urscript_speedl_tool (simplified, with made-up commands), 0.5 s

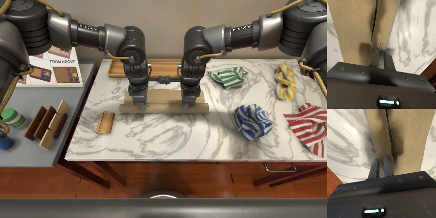R 94 522 392, 0 100 0, 1 0 100, 13. L -88 522 395, 0 100 0, -1 0 -100, 14. Base. Head 0 54. Camera 1392, 0 81 58, 100 0 0

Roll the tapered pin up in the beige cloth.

right: speedl(in_tool([0.000, 0.026, -0.002, 0.00, 0.00, 0.00]), a=5)
right: rq_move(224)
left: speedl(in_tool([-0.001, -0.026, 0.001, 0.00, 0.00, 0.00]), a=5)
left: rq_move(222)
set_base([0.000, 0.000, 0.000])
set_head([0.00, 0.00])
